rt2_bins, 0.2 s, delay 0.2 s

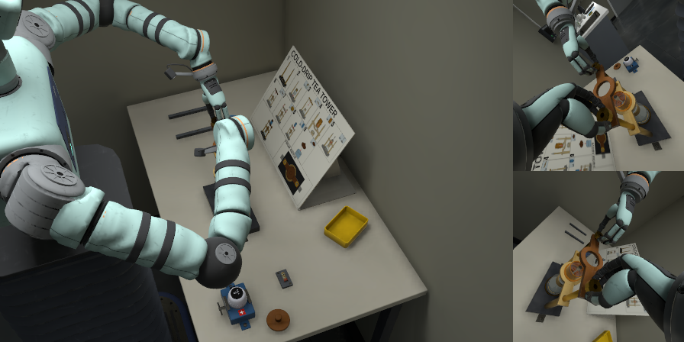R 417 -5 1055, 0 0 -100, 38 92 -1, 20, tips 13 23 104, 18 57 106, 3 56 105. L 419 147 1056, 0 1 -100, -31 95 1, 20, tips 12 -23 104, 19 -57 106, 3 -55 105. Base. Camera 171 -863 2012, 22 63 -75, 94 -35 -1

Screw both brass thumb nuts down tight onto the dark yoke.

0 128 129 127 129 127 55 238 128 128 128 128 128 128 128 128 128 128 128 128 127 128 54 238 128 128 128 128 128 128 128 128 128 128 128 128
